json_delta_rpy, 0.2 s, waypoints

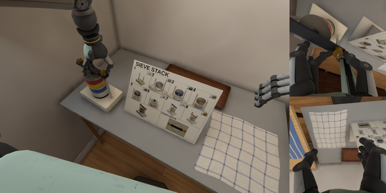R 404 -298 394, 1 0 -100, 24 97 0, 112, tips 0 -65 145, 23 64 147, 0 64 147, -23 64 147. L 544 322 258, 0 -1 -100, 14 -99 1, 24, tips 0 22 145, 23 -78 145, 0 -20 147, -23 -77 145. Base. Camera 128 18 689, 59 14 -80, 24 -97 0

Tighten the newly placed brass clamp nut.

{"right": {"position": {"x": -0.2, "y": 0.2, "z": -0.3}, "thumb": {"thumb_x": 0.0, "thumb_y": -0.4, "thumb_z": -0.1}, "index": {"index_x": 0.0, "index_y": 0.3, "index_z": -0.1}, "middle": {"middle_x": 0.0, "middle_y": -0.1, "middle_z": 0.0}, "ring": {"ring_x": 0.0, "ring_y": 0.1, "ring_z": -0.1}}, "left": {"position": {"x": -0.7, "y": -0.3, "z": 0.1}, "rotation": {"roll": -0.5, "pitch": -0.2, "yaw": -28.5}, "grip": 0.08, "thumb": {"thumb_x": 0.0, "thumb_y": -3.0, "thumb_z": -1.0}, "index": {"index_x": 0.0, "index_y": -0.1, "index_z": -0.1}, "middle": {"middle_x": 0.0, "middle_y": 5.0, "middle_z": -2.0}, "ring": {"ring_x": 0.0, "ring_y": -0.1, "ring_z": -0.1}}, "base": {"forward": 0.2, "left": 0.1, "turn_left": 0.0}}
